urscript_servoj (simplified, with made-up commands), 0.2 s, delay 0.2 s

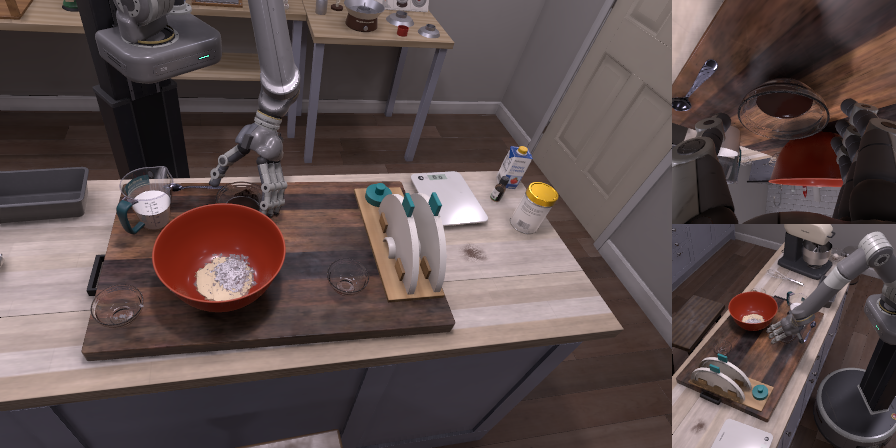R joints -24 38 -21 116 -45 35 18, 562 -87 102, 10 -49 -87, 98 22 -1, 146, tips 0 -86 176, 30 83 178, 0 84 178, -30 84 178. Torso joints 862. Base. Camera 1213 -575 852, -41 56 -72, 72 68 12
servoj([-0.4102, 0.6637, -0.3609, 2.0308, -0.7891, 0.6092, 0.3100])
rq_move(10)
set_thumb([0.000, -0.086, 0.176])
set_index([0.030, 0.083, 0.178])
set_middle([0.000, 0.084, 0.178])
set_ring([-0.030, 0.084, 0.178])
set_torso([0.862])
set_base([0.000, 0.000, 0.0000])

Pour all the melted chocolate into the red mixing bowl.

servoj([-0.4136, 0.7028, -0.3648, 2.0266, -0.7870, 0.5682, 0.3473])
rq_move(9)
set_thumb([0.000, -0.087, 0.176])
set_middle([0.000, 0.083, 0.178])
set_base([0.000, 0.000, -0.0004])
